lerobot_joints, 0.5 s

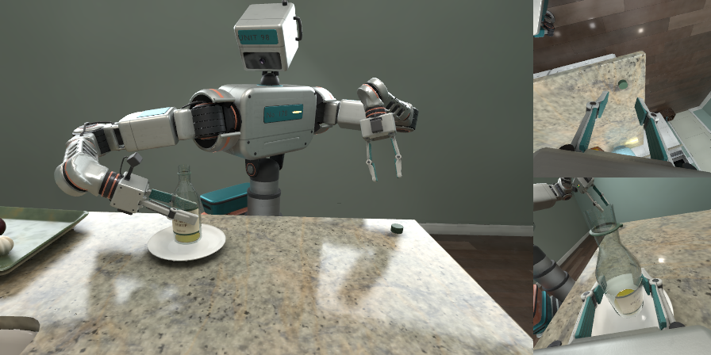R joints 106 132 -106 113 -63 93 -113, 277 -507 101, 46 78 -42, 86 -51 0, 70. L joints 88 24 -70 116 -148 116 159, 530 35 154, 41 -22 -88, 87 39 31, 58. Torso joints 287. Camera 965 -919 444, -67 67 -30, 70 71 2
{"right_j1.pos": 105.5, "right_j2.pos": 131.7, "right_j3.pos": -106.0, "right_j4.pos": 112.7, "right_j5.pos": -63.4, "right_j6.pos": 92.5, "right_j7.pos": -113.4, "right_grip.pos": 48, "left_j1.pos": 88.3, "left_j2.pos": 24.3, "left_j3.pos": -69.9, "left_j4.pos": 115.6, "left_j5.pos": -147.8, "left_j6.pos": 115.9, "left_j7.pos": 158.7, "left_grip.pos": 40, "t1.pos": 286.7}

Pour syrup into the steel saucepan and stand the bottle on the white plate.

{"right_j1.pos": 105.6, "right_j2.pos": 131.3, "right_j3.pos": -109.3, "right_j4.pos": 111.5, "right_j5.pos": -63.5, "right_j6.pos": 91.9, "right_j7.pos": -116.4, "right_grip.pos": 42, "left_j1.pos": 88.3, "left_j2.pos": 24.3, "left_j3.pos": -69.9, "left_j4.pos": 115.5, "left_j5.pos": -147.8, "left_j6.pos": 115.9, "left_j7.pos": 158.7, "left_grip.pos": 40, "t1.pos": 286.7}
